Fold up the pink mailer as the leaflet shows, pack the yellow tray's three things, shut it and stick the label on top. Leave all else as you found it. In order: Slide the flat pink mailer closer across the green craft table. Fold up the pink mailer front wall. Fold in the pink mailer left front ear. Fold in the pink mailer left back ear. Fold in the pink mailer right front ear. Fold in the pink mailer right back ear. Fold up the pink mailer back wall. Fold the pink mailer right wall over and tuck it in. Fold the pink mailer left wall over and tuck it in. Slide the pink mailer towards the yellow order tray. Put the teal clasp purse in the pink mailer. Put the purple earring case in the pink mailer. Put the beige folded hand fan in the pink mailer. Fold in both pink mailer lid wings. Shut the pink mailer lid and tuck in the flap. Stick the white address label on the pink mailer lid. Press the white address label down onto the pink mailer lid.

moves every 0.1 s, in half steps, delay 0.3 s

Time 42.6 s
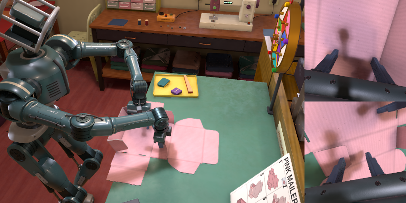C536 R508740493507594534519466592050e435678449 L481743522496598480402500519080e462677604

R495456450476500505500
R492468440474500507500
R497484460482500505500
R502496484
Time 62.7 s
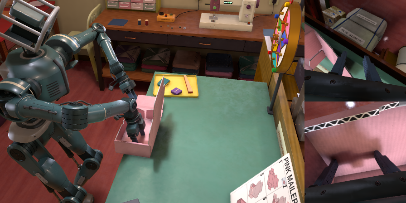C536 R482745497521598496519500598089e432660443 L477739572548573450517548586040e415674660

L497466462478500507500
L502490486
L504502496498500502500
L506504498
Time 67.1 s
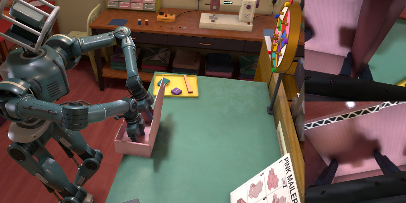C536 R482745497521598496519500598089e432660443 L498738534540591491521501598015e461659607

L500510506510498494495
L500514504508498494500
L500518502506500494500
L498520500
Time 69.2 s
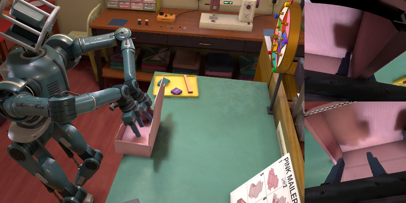C536 R483722490536593492519500598051e423646435 L499741535548588493521496598024e461661605

hold
hold
R498502496
hold
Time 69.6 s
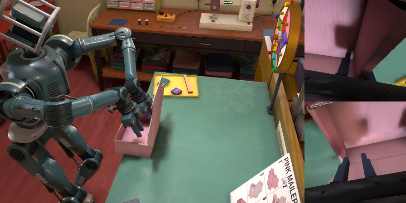C536 R484722488537593492519501598030e423646434 L499741535545589493522497598024e461661605

L498504504500500498506
R500502500 L494498504498498496500
L490494504494498496500
L490490502492498496500
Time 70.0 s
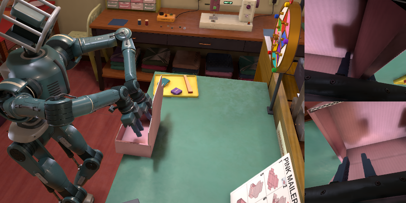C536 R484721488537592492519501598030e422646433 L499741535547588494521496598024e461661605

L494490500494498496500
hold
hold
hold
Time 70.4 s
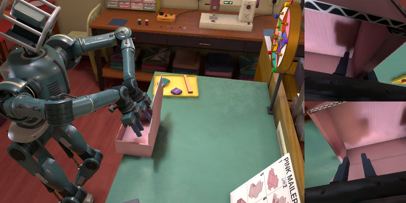C536 R484721488537593492519501598030e423646434 L498739535550586491520499598030e461660608

hold
L500500502
L496498502
hold
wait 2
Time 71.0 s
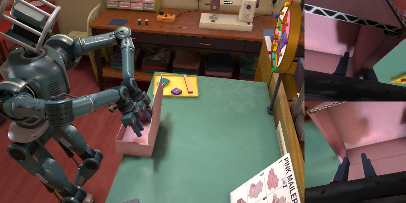C536 R484721488537593492519501598030e423646434 L498738535550586491519499598030e461660608

R501500478500500496506
R503498454500498494500
R504496444500498492500
R504502450500498492494e473500469
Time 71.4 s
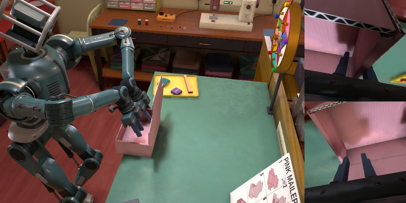C536 R484722488537593492519501598030e423646434 L497738535550586491519499598030e461660608

R503534468498500492500
R504568488498500490500
R502588498498500490500
R500584500498500492478 L500502500500500500478
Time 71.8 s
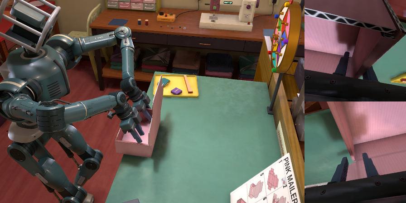C536 R485722477543590492518500598031e417647426 L497738535550586491519499598030e461660608

R500556500 L500502500500498502500
R500526500500500498500 L500504500498498504500
L500504500
hold
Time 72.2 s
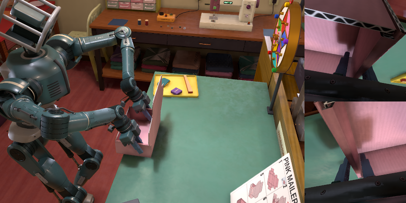C536 R485737476548587491518500598021e420655426 L497738536550586491519499598024e461660608

R500498500 L500498502
R502492500 L502492502
R514488502 L518488503
R526486503500502498500 L534488503502502500500
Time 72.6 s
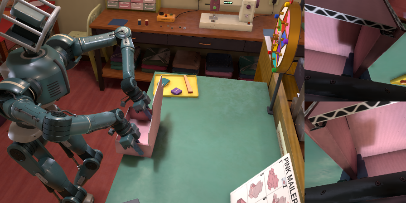C536 R485740476549587491518500598009e420656426 L497738535549586490518500598009e461660608

R534488505500504498500 L542490505502504500500
R532490505 L540492505
R520492503498502500500 L524494503
hold
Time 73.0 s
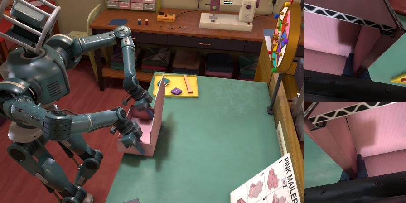C536 R489738477549587491520499598009e422656429 L502736536549587490520500598009e460659609

hold
hold
hold
hold
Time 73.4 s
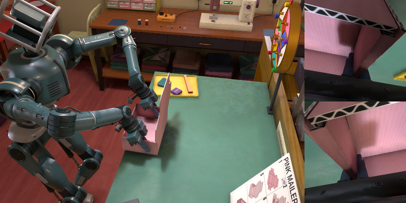C536 R492737477548587490521500598009e423656430 L506735536549587489521500598009e460659609

R500498500
R500496500
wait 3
B502502500
B507507501
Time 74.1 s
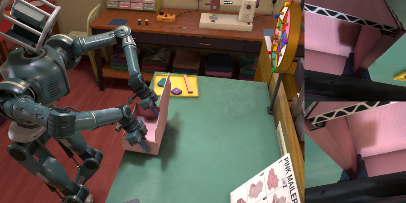C536 R492737477548587490521500598009e423656430 L506735536549586489521501598009e460659609

R500500502 L502502502 B513515501
B520522501
B525528502
B529531502
B529532502
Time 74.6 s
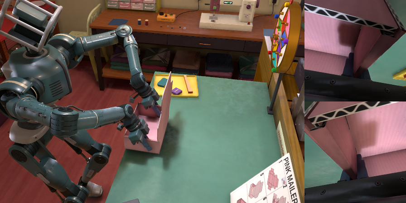C536 R497737481548587490521500598009e430656435 L511735540549586489521501598009e466659614

R500498500 B528531502
B525528502
B520522501
B514515501
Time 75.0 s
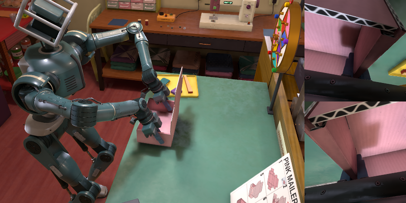C536 R510737491548587490520500598009e441656443 L524735550549587489520501598009e477659622

B506507500
hold
hold
hold
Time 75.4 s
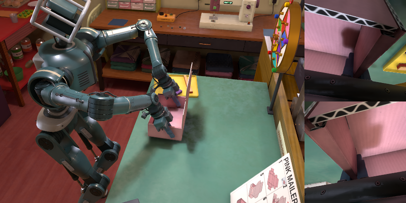C536 R522737500548587490520500598009e453656452 L535735559549587489520501598009e488659631

hold
hold
hold
R500506500 L500508500500500500500
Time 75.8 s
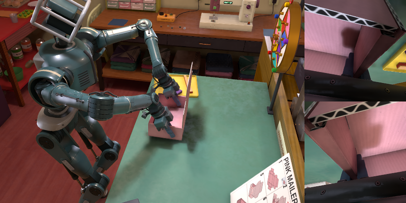C536 R521737500548587490520500598009e453656452 L535735559549587489520501598009e488659631

R500514500 L500516500
R500518500 L500518500
R500516500 L500516500
R500510500 L498510500
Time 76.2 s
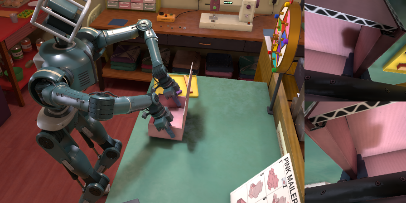C536 R521738500548587490520500598009e453656452 L535736559549586489520502598009e488660631

hold
hold
R500502500500500500527 L500504500500500500527
hold
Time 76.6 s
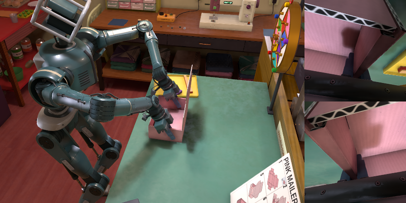C536 R522740500548587490520500598009e454658452 L535738559549586489520501598009e488661631

hold
hold
hold
R500500500 L500500500
hold
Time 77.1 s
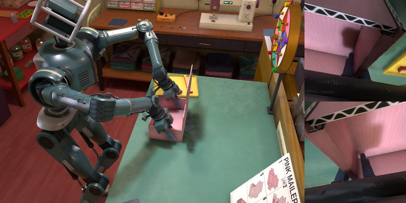C536 R522740500548587490520500598031e454658452 L535738559549586489520501598011e488661631

hold
hold
hold
R498488500 L498488500
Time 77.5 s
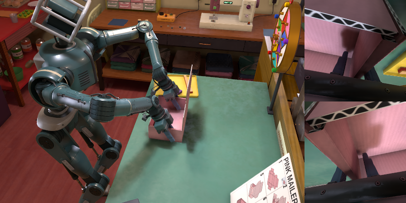C536 R522740500548587490520500598036e454658452 L535739559549586489520501598036e488662631

R494464502 L494466502
R490446502 L488438504502500502500
R488442502 L482418507502500506500
R486444500 L479414521502500512500
R484446496 L473424547505498518500
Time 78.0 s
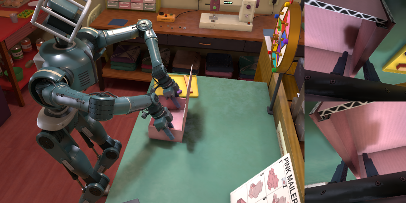C536 R521735500549587490520500598036e453656452 L534734559549587489520501598036e488660632

R478450489504504504514 L470444569505498520540
R471454483510512510500 L468462583505500522540
R467462475516520514500 L471474591505500522540
R465470469520524515500 L471478593505500522540
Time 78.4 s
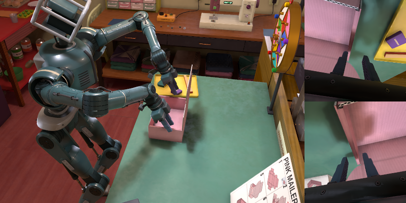C536 R517722499548587490521499598040e447648448 L528716568539592492519501598040e482650642

R463476467522526515500 L471478593505500522540e456498559
R461478465521526517500e459494467 L469476593507500522533
R459480465521526517500 L469478595507498522500
R461480463521526517500 L471478595507498522500
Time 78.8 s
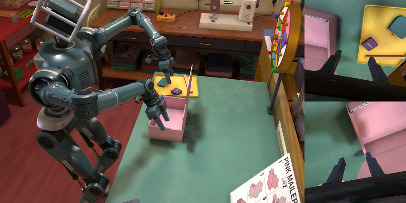C536 R509715493537593496538489592050e439647441 L521710588524597494520501598076e472649657

R461480463523526517500 L474480583505500522500
R461480463523526517500 L478482567505500524500
R469484473516520512500 L485488544505500518500
R486492486508510506500 L495496520
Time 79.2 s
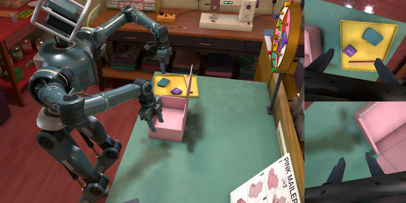C536 R502711486526596503554482582050e433647436 L515706606510599498520500598100e465651665

hold
hold
hold
hold
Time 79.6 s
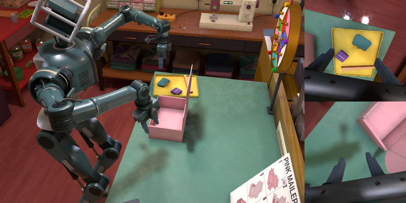C536 R497708481520597511565479573050e425648431 L513704613500600499520501598100e462652668

hold
L500500498
hold
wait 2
L502506502502484500500
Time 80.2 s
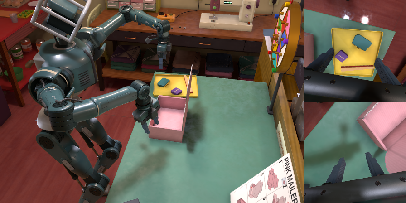C536 R497708481520597510565479573050e425648431 L513704613500600500520500598100e462652668

L502512504502468500500
L502520506500464500500
L502524508498464500483
L504526508500462500500e498502502
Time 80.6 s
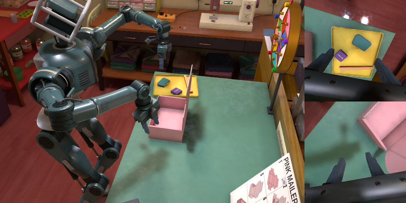C536 R497708481520597510565479573050e425648431 L513705613500600501509499600100e462652668

L504526508500462500500e498500502
L504526508500464500500
L504526510500464500500
L504526508500464498500
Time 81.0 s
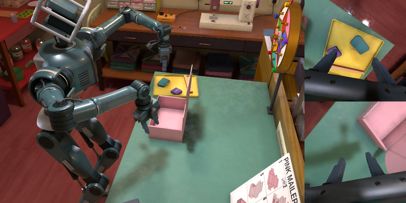C536 R497708481520597510565479573050e425649431 L514710615500600500484500599082e462653668

L502526508500464498500
L502526508500464500500
L502526510500464500500
L504526508500464500500
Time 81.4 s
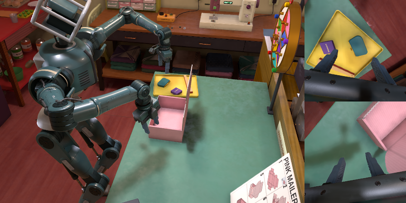C536 R497708481520597510565479573050e425648431 L515716616500600500458500591083e462654669

L504526508500464500500
L504526508500464500500
L502526508500464498500e500502500
L502522506500464498500e500500500
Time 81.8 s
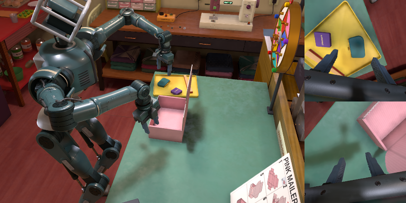C536 R497708481520597510565479573050e425648431 L515722618500600500432500574083e462657669

L502514504500468500500
L502508504500480500500
hold
hold
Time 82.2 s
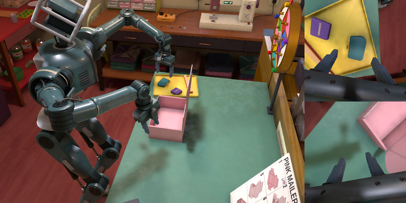C536 R497708481520597510565479573050e425648431 L516726620500600500417500556083e462657670

L498500500500500500500
hold
L500506500
L500534502
L498564506500498500500
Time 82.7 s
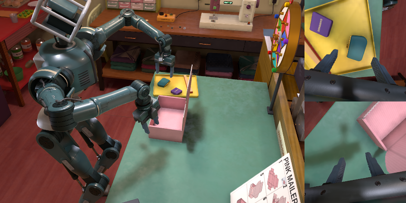C536 R497708481520597510565479573050e425648431 L516727620500600500414500550083e462658670

L498566506
L500552502500500500497
L500532500
L500518500500500500497
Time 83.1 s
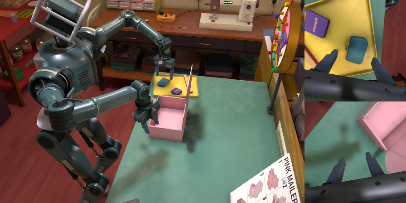C536 R497708481520597510565479573050e425648431 L516736621500600500413500549083e463661669

L500508500500500500497
L500504500500500500497
L500500500500500500497
L500498500500500500497
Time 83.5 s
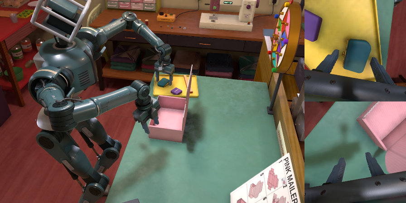C536 R497708481520597510565479573050e425648431 L516742621500600500413500550076e464662669

L500498500500500500497
L500500500500500500497
L500500500500500500497
L500500500500500500497
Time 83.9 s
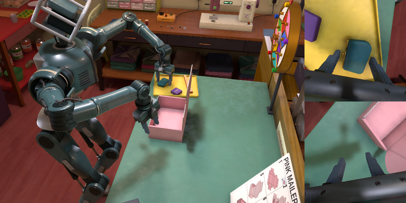C536 R497708481520597510565479573050e425648431 L516742621500600500413500550070e464662669

L500500500500500500497
L500500500500500500497
L500500500500500500497
L500500500500500500497
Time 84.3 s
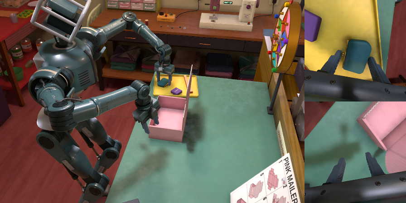C536 R497708481520597510565479573050e425648431 L516742621500600500413500550066e464662669

L500500500500500500497
L500488498
L500464498e494482502
L504438486500498498500
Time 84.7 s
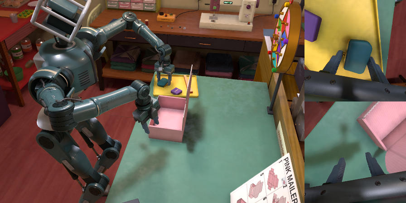C536 R497708481520597510565479573050e425648431 L516742621500600500413500550061e464662669

L509422464500494498500
L516428437500490498500
L521448415500488498500
L523466401498488498500
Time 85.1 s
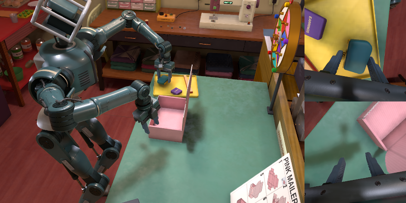C536 R497708481520597510565479573050e425649431 L516733619501600500413500549060e464658668

L523474399498488498500e552474430
L525476397498486496500e550472422
L525476397500486496500
L519480395500488496500
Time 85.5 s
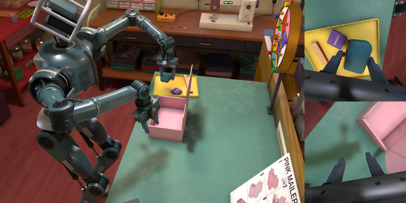C536 R497708481520597510565479573050e425648431 L521722600502600499409502541060e474652655

L513486396498488496500
L507492394498488496500
L499498392498488496500
L495506394498488496500e519496413
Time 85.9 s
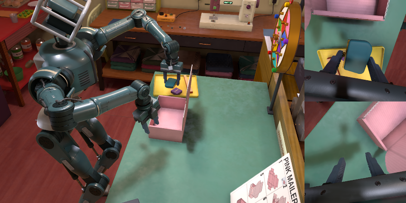C536 R497708481520597510565479573050e425648431 L525718578504600500405504532060e484649637

L495516398498488496500e515502412
L495538414498490498500e514518422
L496570440e512534442
L499584470e511542466
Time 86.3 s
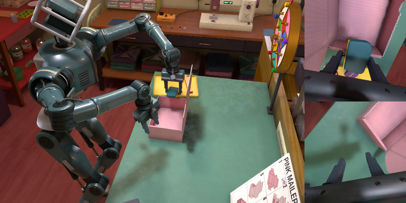C536 R497708481520597510565479573050e425648431 L525718557506600499403506524060e488648623

L500576490
L500558498
L500544500
L500534500
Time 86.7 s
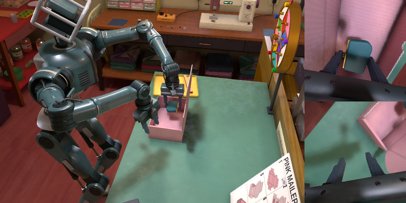C536 R497708481520597510565479573050e425648431 L524730544506600499402506519060e490655609

L500522502
L500510502
hold
hold
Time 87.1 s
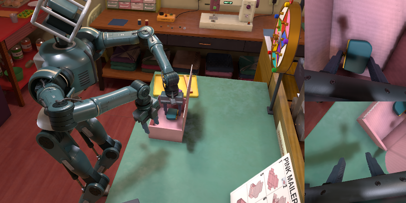C536 R497708481520597510565479573050e425648431 L524741543506600499402506519060e491660608

L500504500500502500511
hold
hold
hold
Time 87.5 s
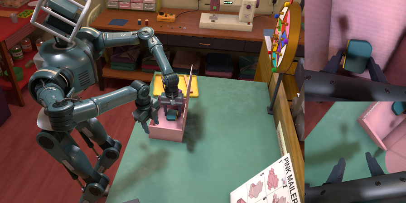C536 R497708481520597510565479573050e425648431 L524742543506600498402507519060e491661608

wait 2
L500496500
L500476500
L500450502
L500422504
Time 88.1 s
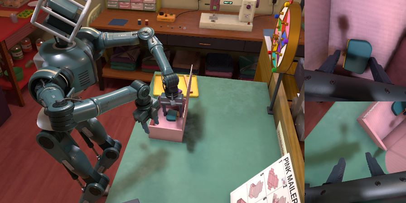C536 R497708481520597510565479573050e425648431 L524743543506600498402507520071e491661608

L500408510
L501414536502508502500
L502432564502518502500
L503462588502524504500
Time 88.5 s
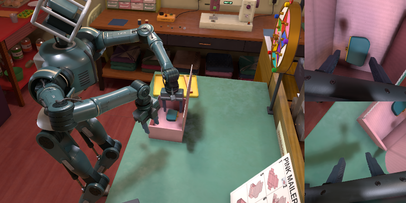C536 R497708481520597510565479573050e425648431 L524730544507600498402507520071e490654611

L503486600502526504500
L503498604502524504500e479498585
L503500604502524504500e474502581
L503502604502524504500e470506579
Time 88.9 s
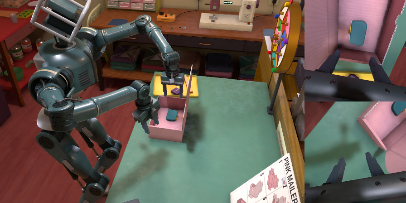C536 R497708481520597510565479573050e425648431 L525718559505600499406505533071e487649627

L507506604502524504500e470510571
L519518595502524504500e476514555
L533534583502524504500
L538542555502524504500
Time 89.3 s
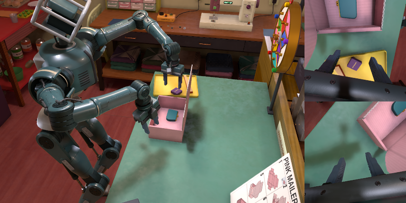C536 R497708481520597510565479573050e425649431 L525718579503600499412504548071e482650641

L535540525502522504500
L520524505502514502500
L506508500502506500500
hold
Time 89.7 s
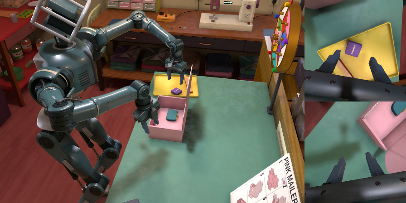C536 R497708481520597510565479573050e425649431 L531724596500600499422501563071e479654649

L500500500
L500506500
L498534500
L496564500
